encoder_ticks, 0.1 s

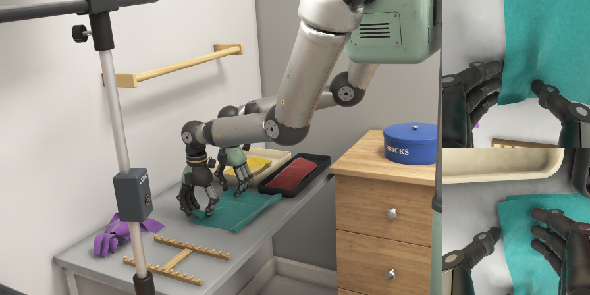R joints 22 -2 -15 61 -18 -79 -147, 576 -105 787, 6 1 -100, -100 0 -6, 36, tips 0 -28 145, 23 26 147, 0 26 147, -23 26 147. L joints 22 -10 -17 58 19 -79 2, 577 72 789, 5 0 -100, -100 -2 -5, 36, tips 0 28 145, 23 -26 146, 0 -26 147, -23 -26 146. Torso joints 891. Base. Camera -242 1092 1393, 55 -78 -31, -83 -55 -9
2298,2025,1873,2747,1844,1148,374,36,0,-28,145,23,26,147,0,26,147,-23,26,147,2301,1936,1853,2710,2264,1151,2068,36,0,28,145,23,-26,146,0,-26,147,-23,-26,146,891,0,0,2048

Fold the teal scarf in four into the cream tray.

2306,2032,1861,2738,1851,1177,377,37,0,-28,145,23,26,146,0,26,146,-23,26,147,2308,1935,1852,2702,2263,1177,2071,37,0,28,144,23,-26,146,0,-27,146,-23,-26,146,891,0,0,2048
